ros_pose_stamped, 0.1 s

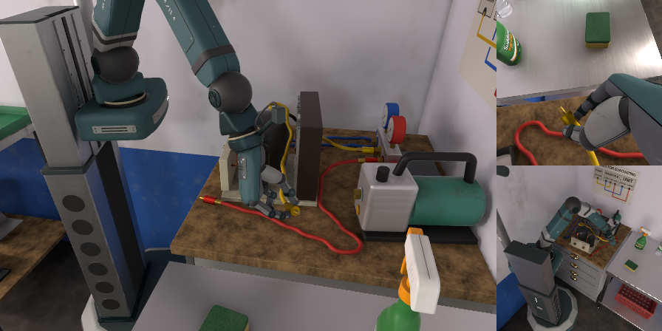R 476 -405 319, 74 6 -67, -51 -60 -62, 4, tips 19 34 124, 16 61 125, 6 45 63. Base. Camera 402 -918 735, 0 85 -53, 100 -1 -2
pose: {position: {x: 0.4760, y: -0.4055, z: 0.3191}, orientation: {x: -0.822, y: 0.398, z: -0.351, w: 0.208}}
gripper: {position: 0.0038}
thumb: {thumb_x: 0.0187, thumb_y: 0.0341, thumb_z: 0.1235}
index: {index_x: 0.0158, index_y: 0.0605, index_z: 0.1252}
middle: {middle_x: 0.0063, middle_y: 0.0453, middle_z: 0.0626}
base: {forward: 0.0000, left: 0.0000, turn_left: 0.000}

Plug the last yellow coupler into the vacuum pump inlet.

pose: {position: {x: 0.4893, y: -0.3940, z: 0.3183}, orientation: {x: -0.862, y: 0.329, z: -0.323, w: 0.209}}
gripper: {position: 0.0000}
thumb: {thumb_x: 0.0159, thumb_y: 0.0631, thumb_z: 0.1105}
index: {index_x: 0.0215, index_y: 0.0286, index_z: 0.1092}
middle: {middle_x: 0.0063, middle_y: 0.0453, middle_z: 0.0624}
base: {forward: 0.0001, left: 0.0000, turn_left: 0.000}
